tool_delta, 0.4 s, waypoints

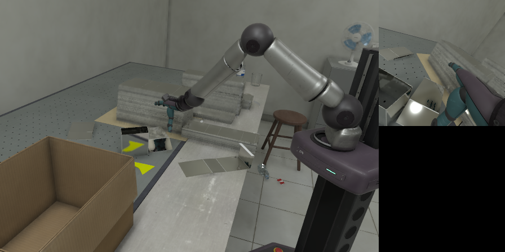R -71 560 1235, -32 94 11, -40 -24 89, 96, tips 15 -37 106, 26 144 96, 5 153 102, -17 144 97, -39 125 84. Camera 679, 4 42 91, 100 -8 0

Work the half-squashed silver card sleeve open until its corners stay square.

R510501560503477500500t500501500i500499501m500500500r500500501l499501498
